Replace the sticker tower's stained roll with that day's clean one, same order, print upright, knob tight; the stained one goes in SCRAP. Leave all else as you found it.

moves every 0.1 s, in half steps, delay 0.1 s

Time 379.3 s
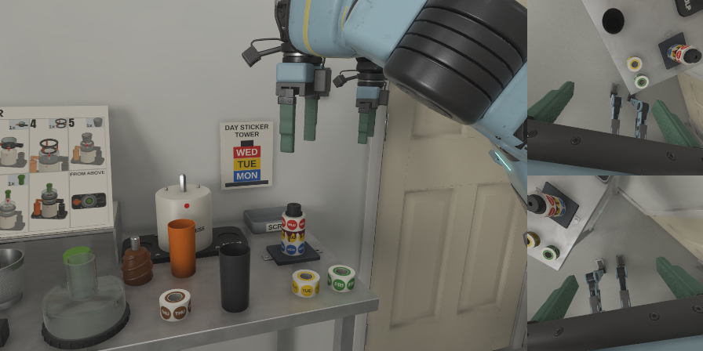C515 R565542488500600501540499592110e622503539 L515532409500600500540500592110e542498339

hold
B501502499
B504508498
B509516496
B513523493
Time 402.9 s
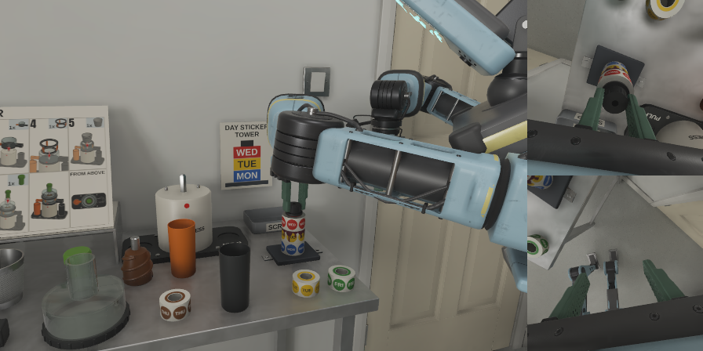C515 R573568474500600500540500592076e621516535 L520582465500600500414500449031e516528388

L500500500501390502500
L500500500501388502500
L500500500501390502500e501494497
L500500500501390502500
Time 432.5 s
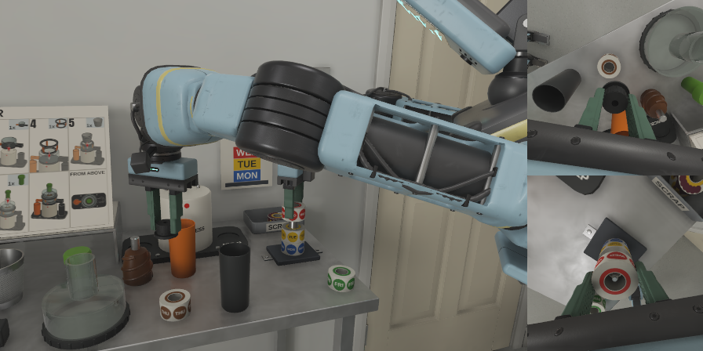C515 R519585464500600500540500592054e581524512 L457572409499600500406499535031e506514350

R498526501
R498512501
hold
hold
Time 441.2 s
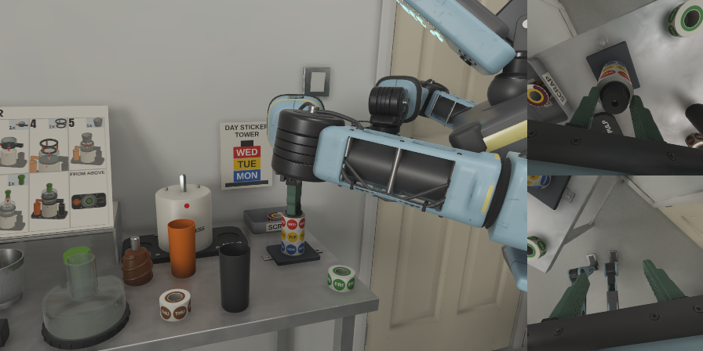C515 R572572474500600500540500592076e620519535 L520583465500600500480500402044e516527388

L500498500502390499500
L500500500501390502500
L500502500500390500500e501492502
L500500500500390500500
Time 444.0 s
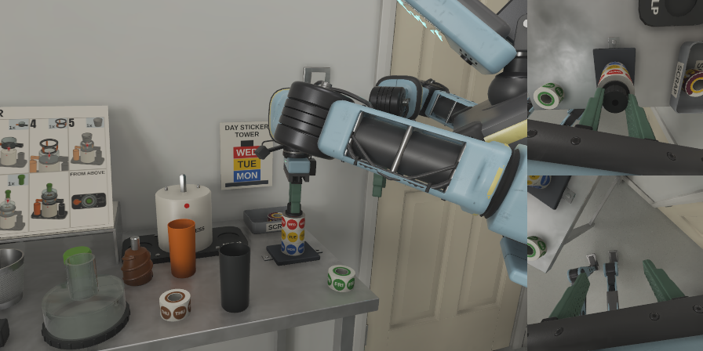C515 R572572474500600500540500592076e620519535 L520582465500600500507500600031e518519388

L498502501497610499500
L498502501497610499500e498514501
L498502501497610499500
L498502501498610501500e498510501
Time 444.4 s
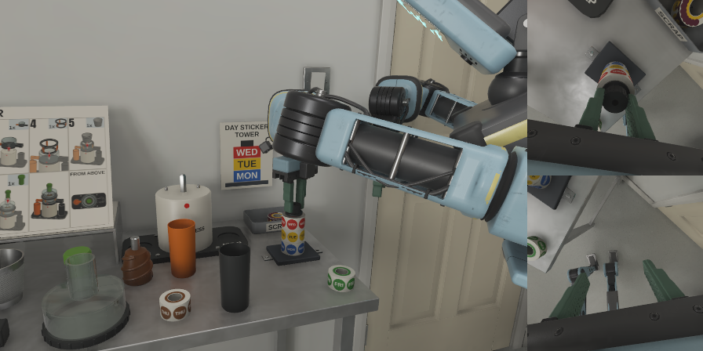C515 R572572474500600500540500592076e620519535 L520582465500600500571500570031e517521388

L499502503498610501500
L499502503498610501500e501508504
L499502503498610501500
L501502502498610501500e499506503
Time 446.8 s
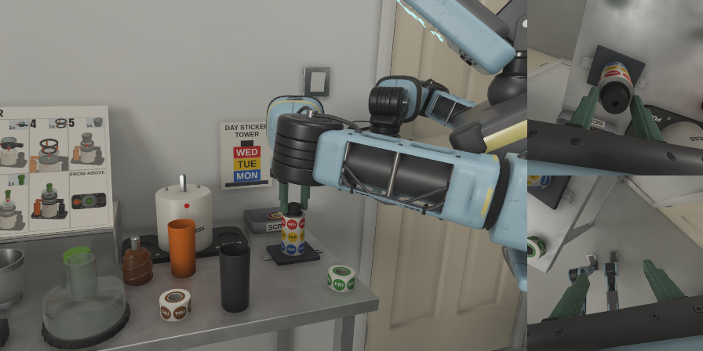C515 R572572474500600500540500592076e620519536 L520583465501600500409501458044e516529388

L500498500500388500500
L500500500502390499500e501488497
L500500500501390502500
L500500500501390502500
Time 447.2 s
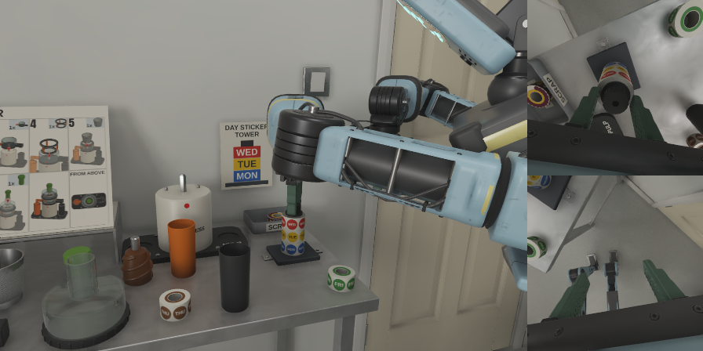C515 R572572474500600500540500592076e620519535 L520582466500600500480500402044e516527388

L500502500500390500500
L498500501500390500500e503490501
L500498500501390502500
L500498500501390502500
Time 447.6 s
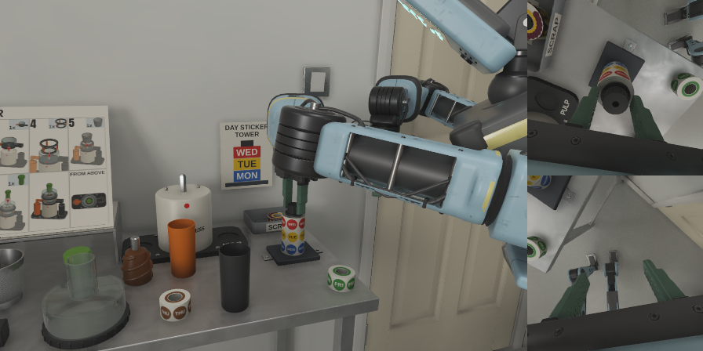C515 R572572474500600500540500592076e620518535 L520582466500600500559500419044e516526389

L500502500502390499500e499494498
L500500500502390499500
L500498500501390502500e502488496
L500498500501390502500
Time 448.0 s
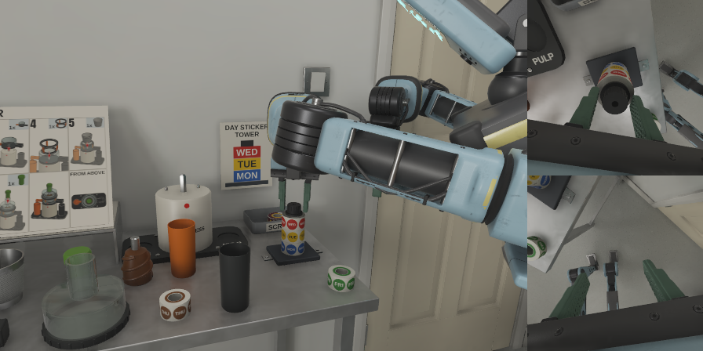C515 R572572474500600500540500592076e620518535 L520582466500600500599500489044e516524388

L500500500500390500500e504486499
L500502500502390499500
L500500500502390499500
L499500498500390500500e503490501
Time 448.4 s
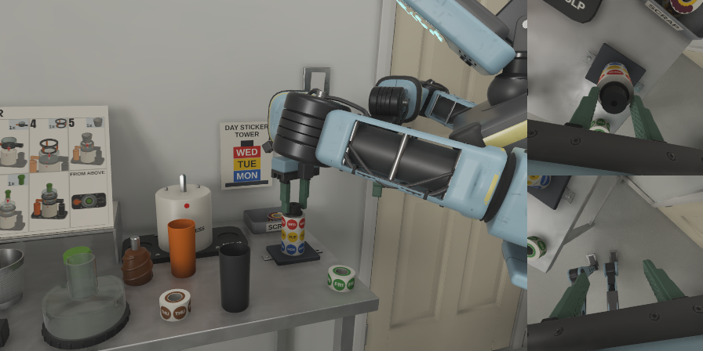C515 R572572474500600500540500592076e620519535 L520582466500600500575500566044e517522388

L500500500500390500500
L501500502501390502500e504486499
L500500500501390502500
L500498500503390501500e504484502
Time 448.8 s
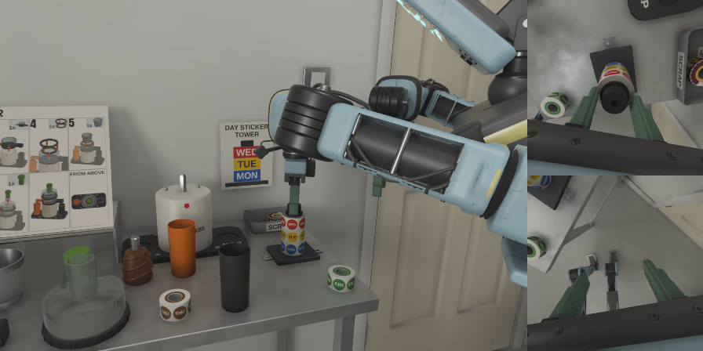C515 R572572474500600500540500592076e620518535 L520582466500600500501500600044e518519389

L500500500502390499500
L500500500500390500500e507486503
L500500500500390500500
L500500500501406502475
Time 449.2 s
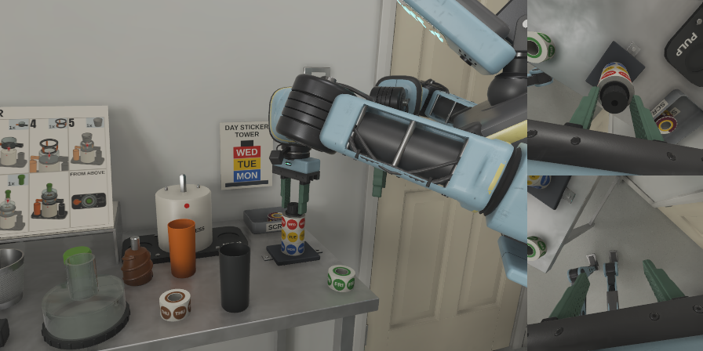C515 R572572474500600500540500592076e620519535 L520582466500600500427500568044e519516389

L500500500501484502500e502492499
L500500500500564500500
L500500500499602498500
L500500500499610498500e494516499
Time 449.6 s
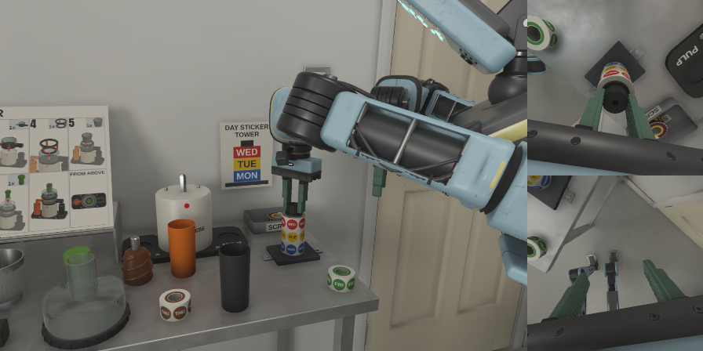C515 R572572474500600500540500592076e620518535 L520582465500600500430500572030e519516389

L500500500499612498500
L500500500497610499500e497512499
L498500501497610499500
L498500501497610499500e498512501
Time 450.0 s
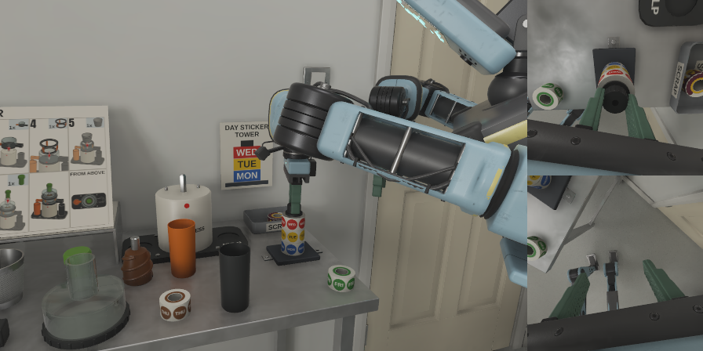C515 R572572474500600500540500592076e620519535 L520582465500600501507499600030e518519388

L498500501497610499500
L498500501497610499500
L498500501498610501500e499508503
L498500501498608501500
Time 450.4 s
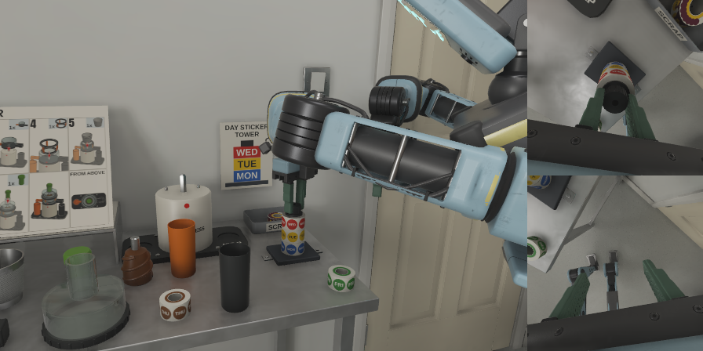C515 R572572474500600500540500592076e620518535 L520582465501600501578499562030e517522388

L499500503498610501500
L499500503497612502500e503506505
L499500503498610501500
L499500503498610501500e501504502
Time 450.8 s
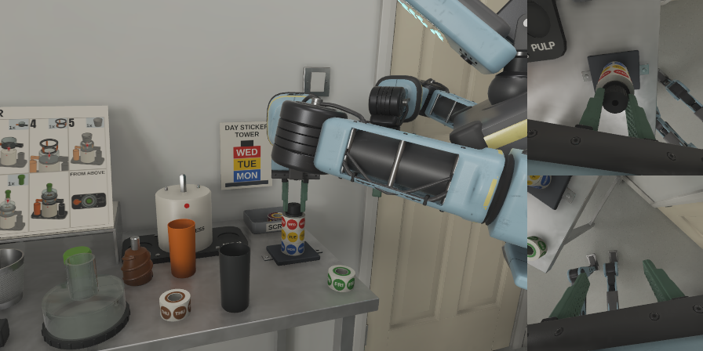C515 R572572474500600500540500592076e620518535 L520582465501600500599499484030e516524388

L501500502498610501500
L501500502498612501500
L501500502498610501500e501502502
L501500502498610501500
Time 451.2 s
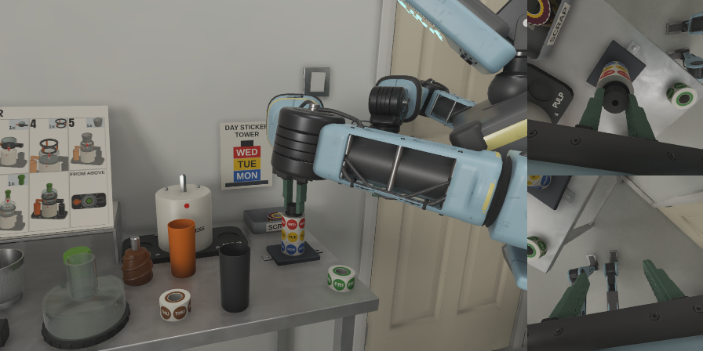C515 R572572474500600500540500592076e620518535 L520583465501600500555500416030e516526388

L501500502498610501500
L501500502498610501500e500508500
L501500502498612501500
L501500502498610501500e501504502
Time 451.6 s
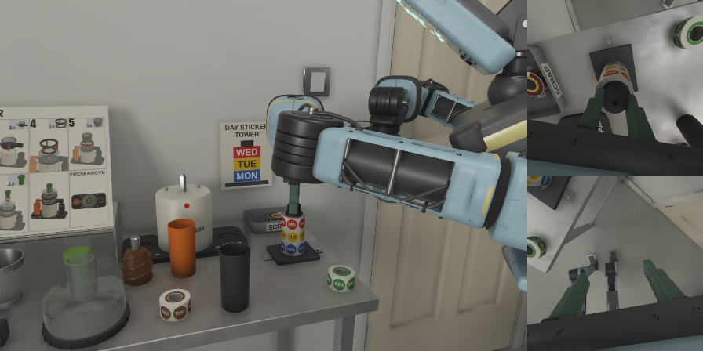C515 R572572474500600500540500592076e620519535 L520583465500600501475501403030e516528388

L501500502498610501500
L500500500498610501500e501498502
L500500500498610501500
L500500500498604501500
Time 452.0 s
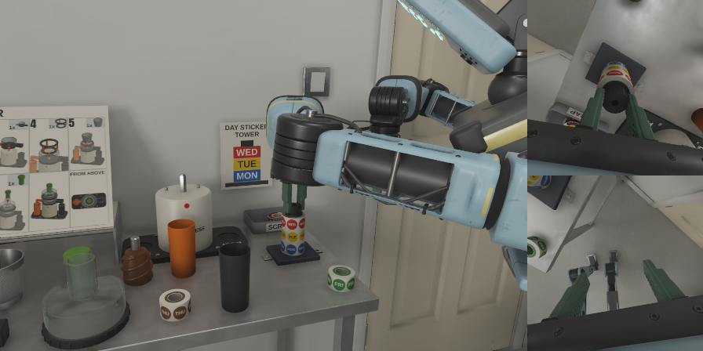C515 R572572474500600500540500592076e620518535 L520583466501600501411501454030e516529388

L500500500498564501500
hold
hold
L500500500498500501500
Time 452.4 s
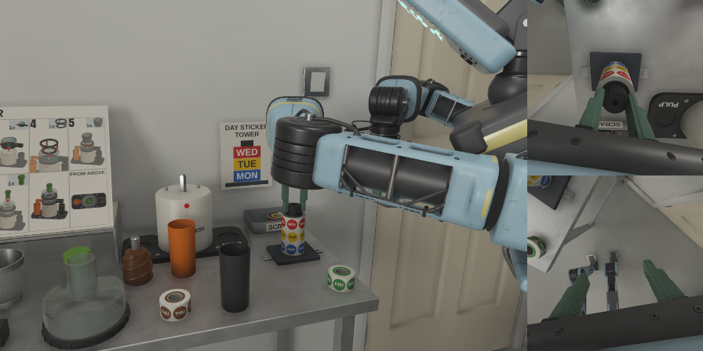C515 R572572474500600500540500592076e620518535 L520583466501600501400501491030e515530388

hold
L500500500498494501514
L500500500498456501500e503488505
L500500500498414501500
L500500500499394503500
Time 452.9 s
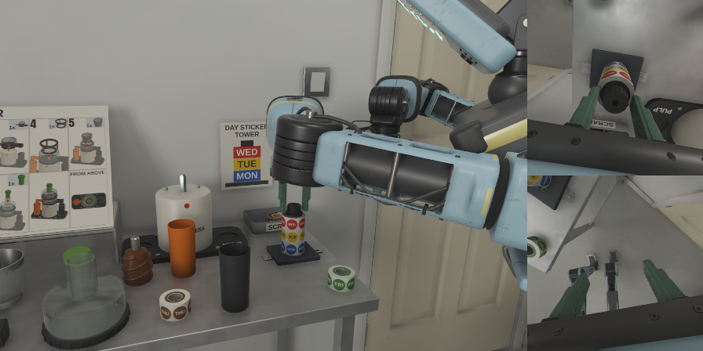C515 R572572474500600500540500592076e620518535 L520583466501600500405501468044e516529388

L500500500501392502500
L500500500500392500500e502490499
L499500498500392500500
L500498500501392502500
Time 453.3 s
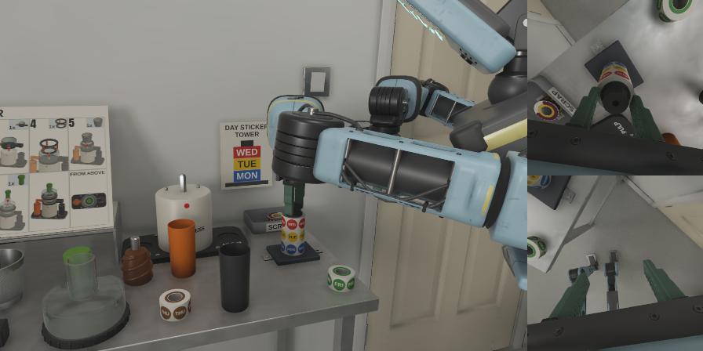C515 R572572474500600500540500592076e620518535 L520583466500600500458500409044e516528388

L500500500501392502500e501494502
L500500500502392499500
L500500500502390499500
L500500500500392500500e502490499
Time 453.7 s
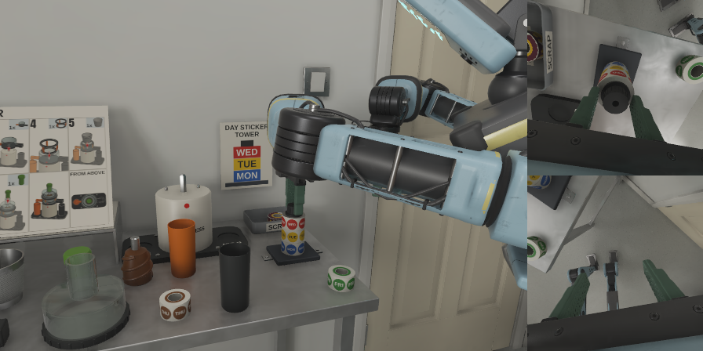C515 R572572474500600500540500592076e620518535 L520583466500600500538500407044e516527388

L500500500500392500500
L500500500501392502500
L500500500501392502500e500492500
L500500500500392500500
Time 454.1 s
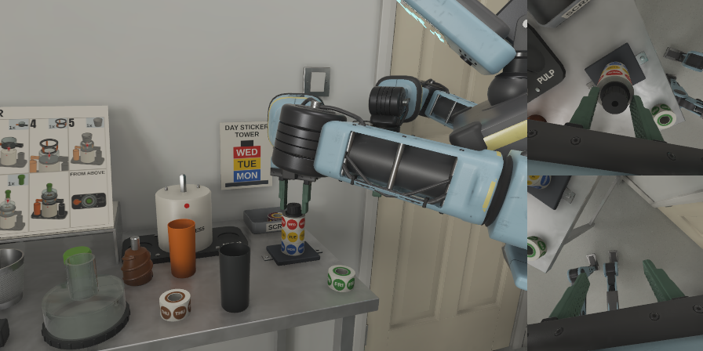C515 R572572474500600500540500592076e620519535 L520583466500600500593500464044e516525388

L500500500500392500500e504488499
L500500500500392500500
L500498500503392501500
L500500500503392501500e502486499
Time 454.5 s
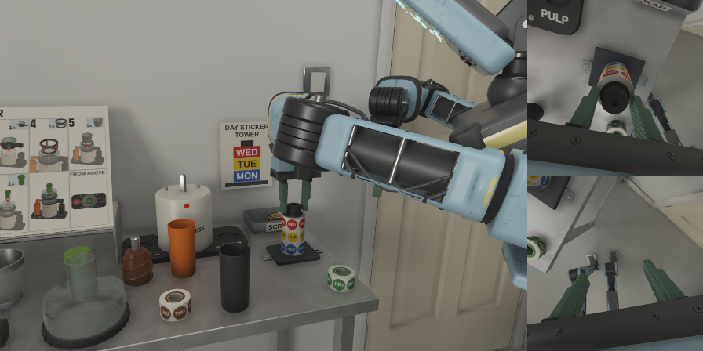C515 R572572474500600500540500592076e620519535 L520583466500600500590500543044e517523389

L499500498500408500475
L500498500500482500500
L500502500500562500500
L500502500500600500500e497508499
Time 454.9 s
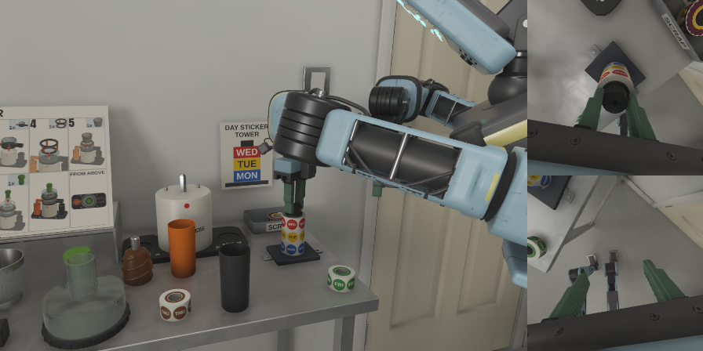C515 R572572474500600500540500592076e620519535 L520582465500600500570500572032e517522388

L500502500499608498500
L500502500499610498500
L500502500497608499500e498510501
L500502500498606501500
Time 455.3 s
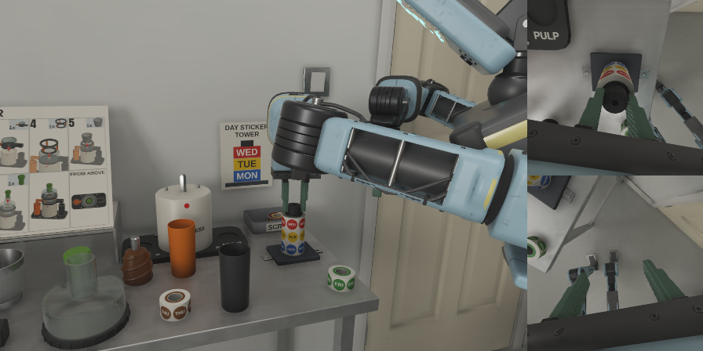C515 R572572474500600500540500592076e620519535 L520583465500600500600500499031e516524388

L500502500500606500500e498504501
L500502500497608499500
L500502500497608499500
L500502500499608498500e499506503
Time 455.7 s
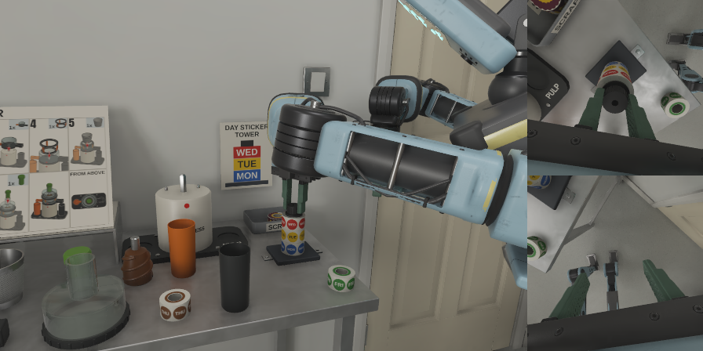C515 R572572474500600500540500592076e620518535 L520583465500600500568500427031e516525388

L500502500499608498500
L500502500498608501500
L500500500498608501500e499508503
L501500502499610498500
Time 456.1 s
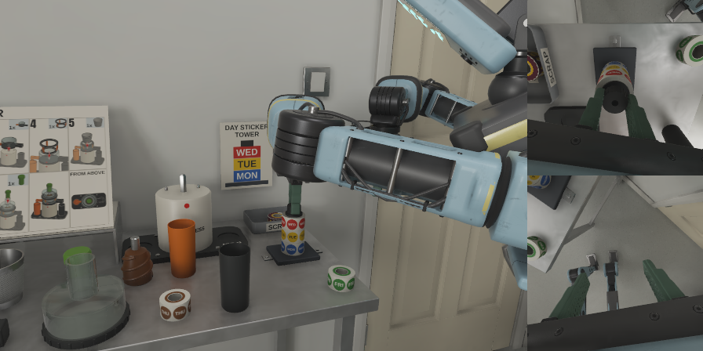C515 R572572474500600500540500592076e620518535 L520583465499600500496500400032e516527388

L501500502499604498500e501500502
L500500500499566498500
L500500500498526501500
hold
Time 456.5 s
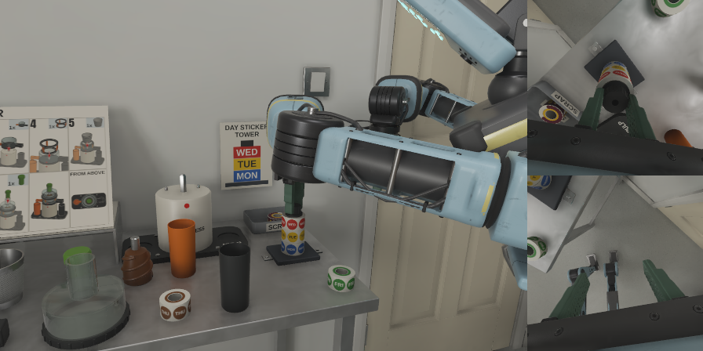C515 R572572474500600500540500592076e620518535 L520583466500600500441500419031e516528388

hold
L501500502500534500500
L500500500500564500500
L500500500499574498500
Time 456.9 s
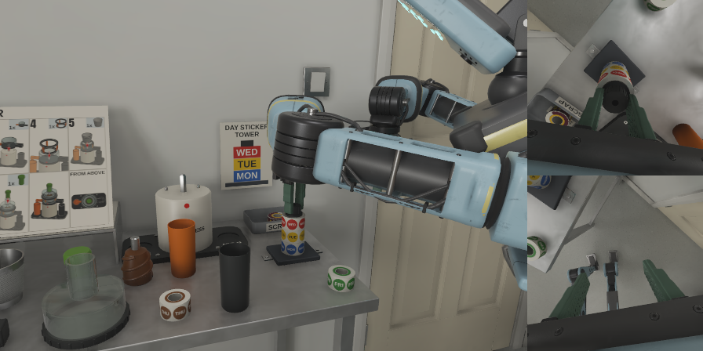C515 R572572474500600500540500592076e620518535 L520583465500600500429500430032e516528388

L500500500497574499500
L502500499498576501500e501496502
L500500500500572500500
L500500500498546501500
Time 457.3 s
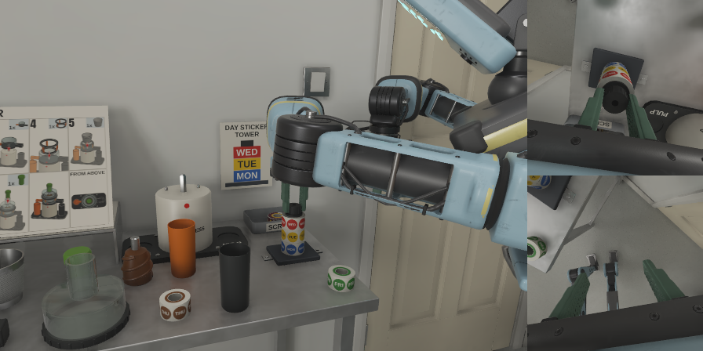C515 R572572474500600500540500592076e620518535 L520583465500600500403501477032e516529388

hold
L501500502500504500500
hold
hold
L500500500500502500522
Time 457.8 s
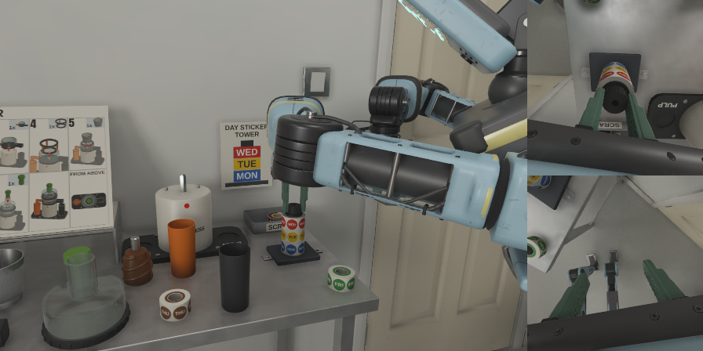C515 R572572474500600500540500592076e620518535 L520583465500600500401500490030e516529388

hold
hold
hold
L500498500
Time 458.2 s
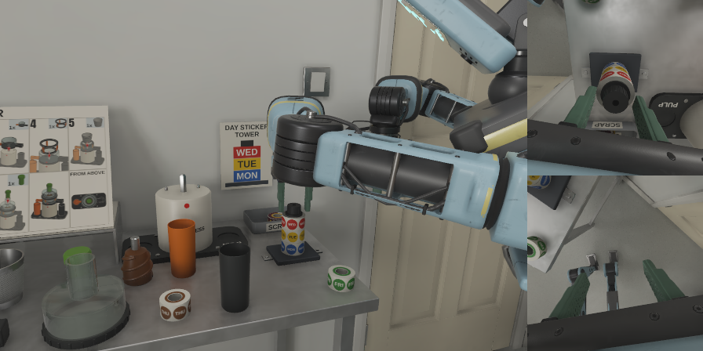C515 R572572474500600500540500592076e620518535 L520583466500600500400500491052e516529388

L500480500
L502458499
L506432491
L512418479500498500500e499456484
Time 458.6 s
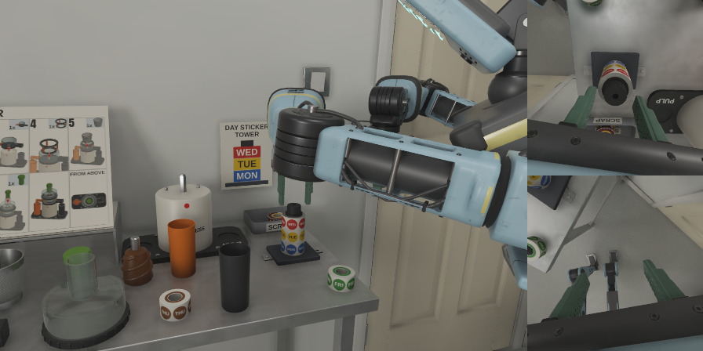C515 R572572474500600500540500592076e620518535 L520576465500600500400500491052e516527388

L518432466500486500500e492458471
L523460460500474500500e488472465
L525478456500468500500
L528486452500464500500
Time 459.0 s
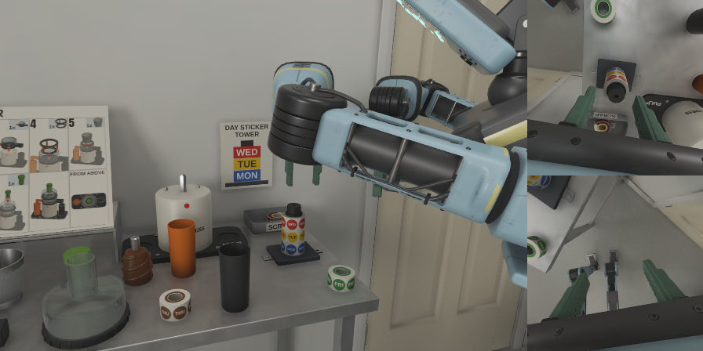C515 R572572474500600500540500592076e620519535 L524564458500600500403500478052e514519383

L530490448500464500500
L530494448500466500500
L524498457500474500500
L516498470499482498500
